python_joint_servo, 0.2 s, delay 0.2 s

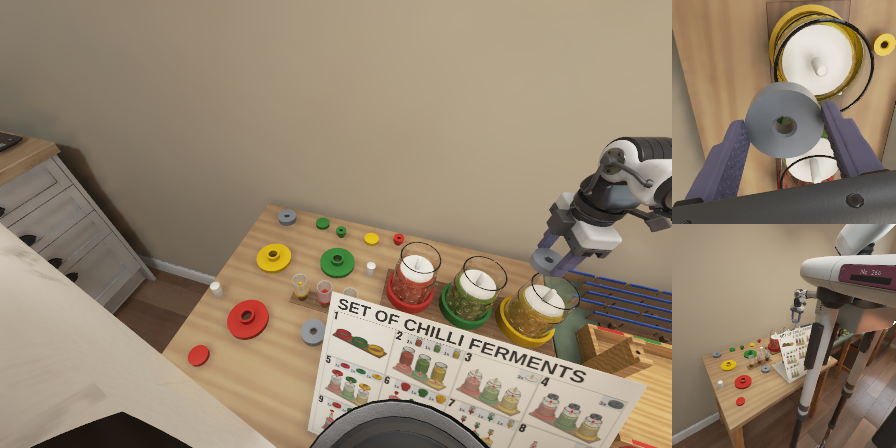R joints 64 109 -96 96 -72 82 -85, 752 -145 215, 1 0 -100, -91 -41 -1, 56. Torso joints 680. Base. Camera 238 41 672, 59 35 -72, 51 -86 0
arm.servo_j([1.120, 1.894, -1.669, 1.674, -1.265, 1.436, -1.475])
arm.gripper.move(0.056)
torso.move(0.680)
base.move(0.000, 0.000, 0.000)

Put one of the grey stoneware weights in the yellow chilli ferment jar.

arm.servo_j([1.225, 1.886, -1.674, 1.740, -1.283, 1.420, -1.508])
arm.gripper.move(0.046)
